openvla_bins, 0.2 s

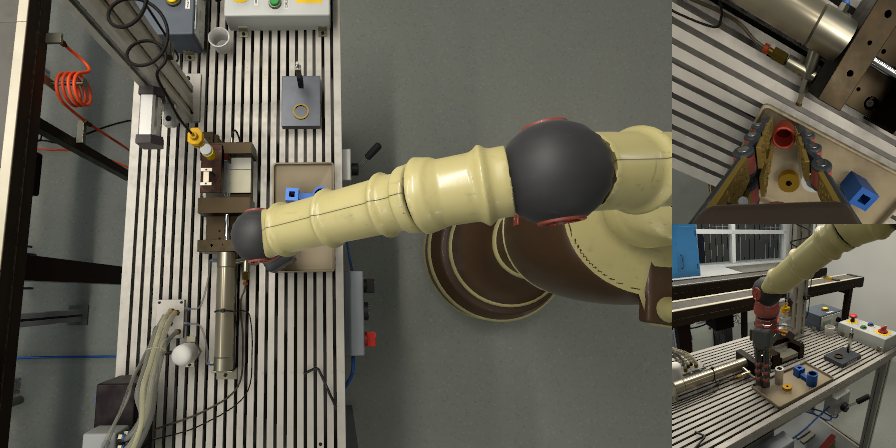R -120 63 950, 0 16 99, -52 -84 14, 26. Camera 985, 0 -15 -99

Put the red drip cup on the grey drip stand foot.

127 126 113 128 128 128 0
